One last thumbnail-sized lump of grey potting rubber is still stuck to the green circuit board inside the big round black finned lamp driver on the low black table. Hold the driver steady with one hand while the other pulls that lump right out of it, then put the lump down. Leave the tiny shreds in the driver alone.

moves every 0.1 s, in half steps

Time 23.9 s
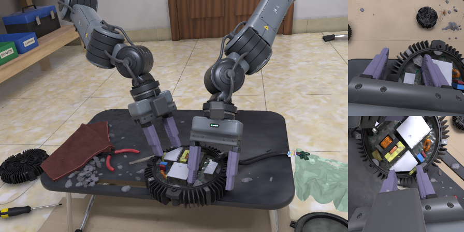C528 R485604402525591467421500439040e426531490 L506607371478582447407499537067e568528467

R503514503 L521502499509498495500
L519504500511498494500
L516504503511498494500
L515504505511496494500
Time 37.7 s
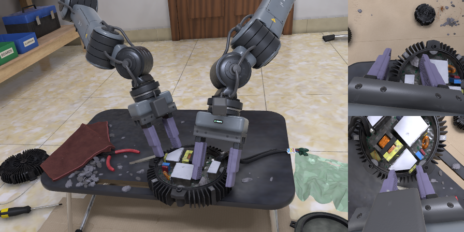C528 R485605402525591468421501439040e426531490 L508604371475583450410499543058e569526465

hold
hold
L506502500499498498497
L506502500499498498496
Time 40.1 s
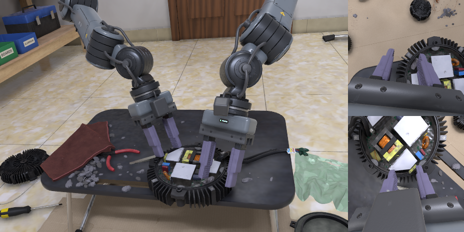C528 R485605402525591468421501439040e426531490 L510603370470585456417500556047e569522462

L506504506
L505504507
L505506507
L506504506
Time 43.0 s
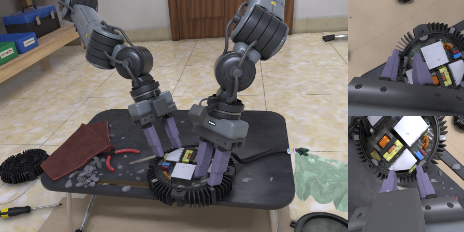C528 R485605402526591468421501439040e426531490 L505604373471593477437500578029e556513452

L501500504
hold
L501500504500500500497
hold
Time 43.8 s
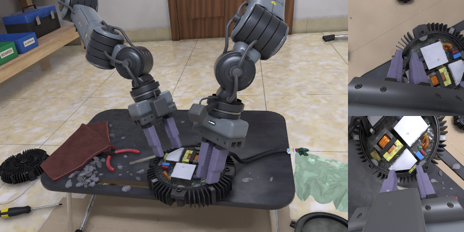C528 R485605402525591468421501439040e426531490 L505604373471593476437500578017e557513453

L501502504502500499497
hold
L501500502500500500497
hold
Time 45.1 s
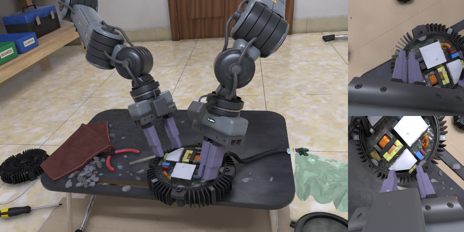C528 R485605402526591468421501439040e426531490 L505602373471593477437500578005e558513452

L518460504
L532456507500498500500e548502508
L557468511500494500500e559508517
L573488514500492500500
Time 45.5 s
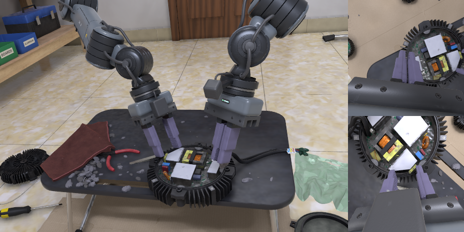C528 R485605402526591468421501439040e426531490 L514593374472593475435500576006e568513454

L579504514500490500500
L577518513502490499500
L566538512502490499500
L552554509500490500500
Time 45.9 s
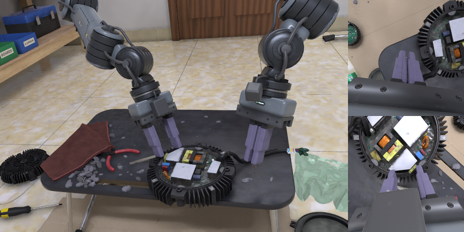C528 R485605402525591468421501439040e426531490 L528597376473593474430500571006e579515459

L532560507500492500500
L515554505
L503542503
L501528502
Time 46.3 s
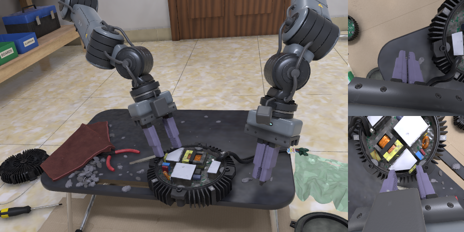C528 R485605402525591468421501439040e426531490 L533609377474593473427500569006e577518460

L503514503
L501506504
hold
hold
L501500504500500500534
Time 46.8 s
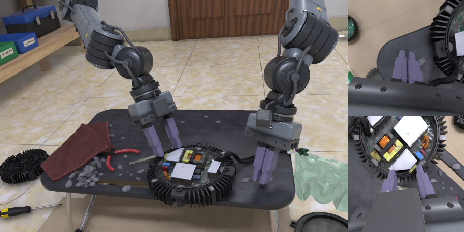C528 R485605402525591468421501439040e426531490 L533611377474593473427500569006e576518460

hold
hold
hold
hold
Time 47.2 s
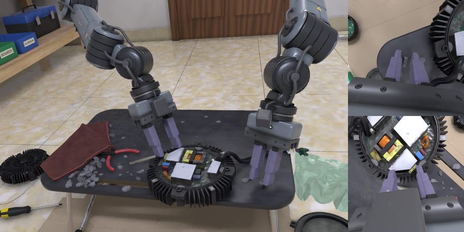C528 R485605402526591468421501439040e426531490 L533611377474593473427500569027e576518460

hold
hold
hold
R500512506 L503498501
R498496507 L503480503
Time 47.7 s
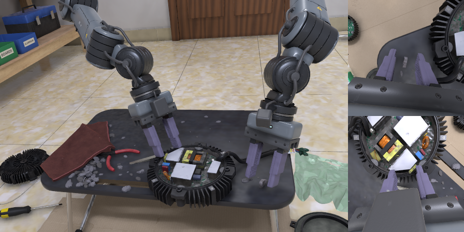C528 R485605402525591468421501439040e426531490 L533610377474593473427500569040e576518460

R495476510 L504456505
R489450510 L508440510
R478440514 L511428513
R470444517 L516428515e547490517
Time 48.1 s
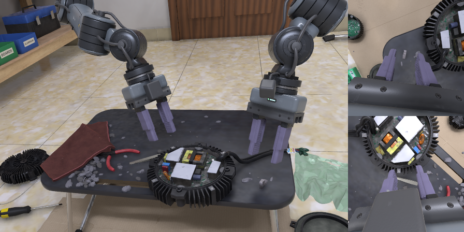C528 R482594405525591468421500439040e422533492 L535596379474593473427500569040e585515462

R469452520 L518436521
R473462518 L520452525
R478474516 L518466521
R488488508 L510482511
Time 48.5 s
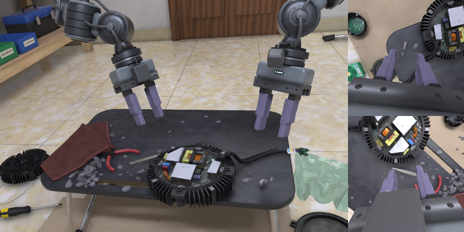C528 R476587409525591468421500439040e418535496 L539586384474593473427500569040e593513466

hold
R499500498
hold
hold
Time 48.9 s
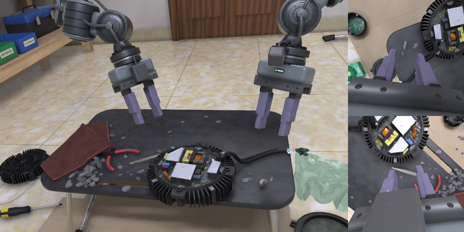C528 R476586409525591468421500439040e418535496 L539586384474593473427500569040e594513466

hold
R503500501
R503500501 L499500498
hold
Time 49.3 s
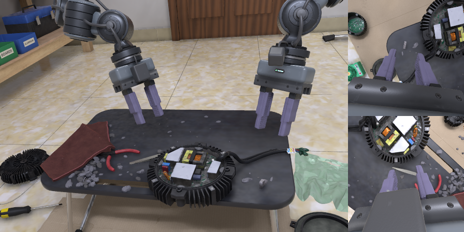C528 R476586409525591468421500439040e419535496 L539586384474593473427500569040e593513466

R500502500
hold
hold
hold
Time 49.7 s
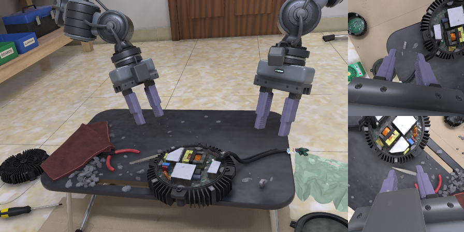C528 R476587409525591468421500439040e418535496 L539586384474593473427500569040e593513465

hold
hold
hold
hold
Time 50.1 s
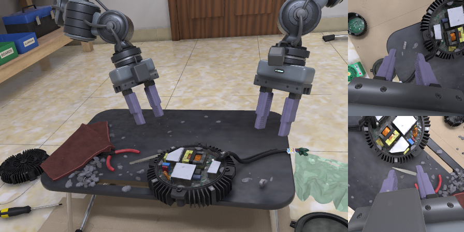C528 R476587409525591468421500439040e418535496 L539586383474593473427500569040e593513465

done
